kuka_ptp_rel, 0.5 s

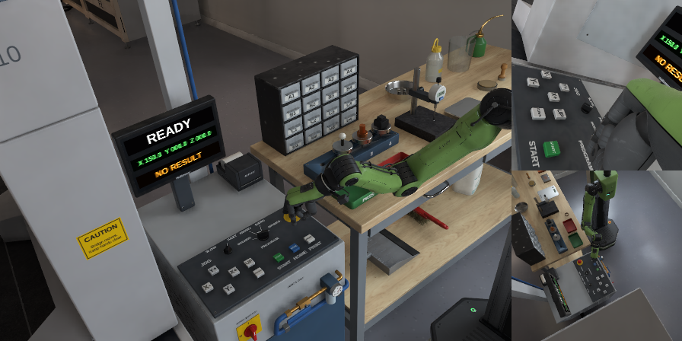R joints 32 29 97 -88 35, 616 -412 1016, 19 -12 -97, 74 -64 23, 0, tips 21 45 80, 18 48 125, 6 44 74, -10 40 66. Torso joints 716. Camera 1161 380 1904, -40 -71 -58, -82 56 -12

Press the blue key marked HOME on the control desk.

PTP_REL {A1 -6.36, A2 1.88, A3 0.32, A4 6.46, A5 5.12}
